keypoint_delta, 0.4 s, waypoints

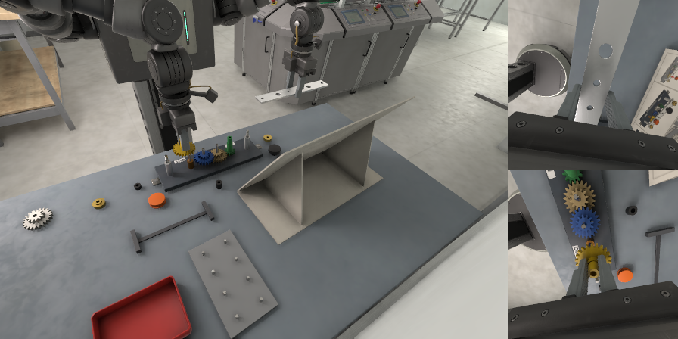R -162 439 518, 0 100 0, 52 0 -86, 17. L 160 404 779, 0 100 0, 52 0 -86, 39. Base. Camera 1401, 5 71 70, 100 -6 0

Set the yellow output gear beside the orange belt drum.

R451501435505500493495500508 L499499499496501510507501492 B500500500
